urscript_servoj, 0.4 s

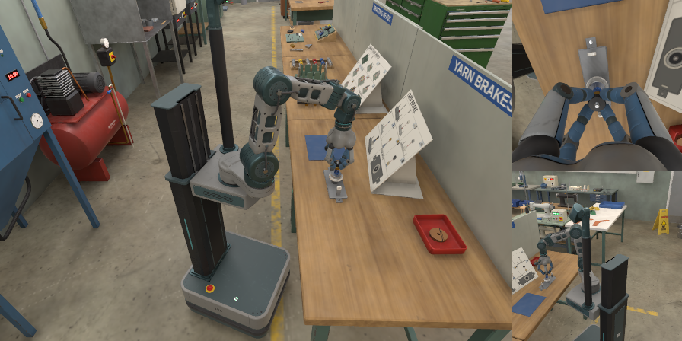R joints 31 -74 4 114 0 63 75, 440 136 109, 0 0 -100, 85 -53 0, 22, tips 0 -20 157, 21 0 156, 0 21 157, -20 0 157. Torso joints 580. Base. Camera 561 -870 827, -34 72 -61, 92 40 -4
servoj([0.5373, -1.2871, 0.0679, 1.9816, 0.0016, 1.0935, 1.3041])
rq_move(220)
set_thumb([0.000, -0.020, 0.157])
set_index([0.021, 0.000, 0.156])
set_middle([0.000, 0.021, 0.157])
set_ring([-0.020, 0.000, 0.157])
set_torso([0.580])
set_base([0.000, 0.000, 0.0000])

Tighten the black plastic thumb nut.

servoj([0.5149, -1.2622, 0.0562, 1.9957, 0.0022, 1.0921, 1.5780])
rq_move(244)
set_thumb([0.000, 0.009, 0.138])
set_index([-0.021, 0.000, 0.123])
set_middle([0.000, -0.023, 0.122])
set_ring([0.023, 0.000, 0.122])
set_base([0.000, 0.000, -0.0002])
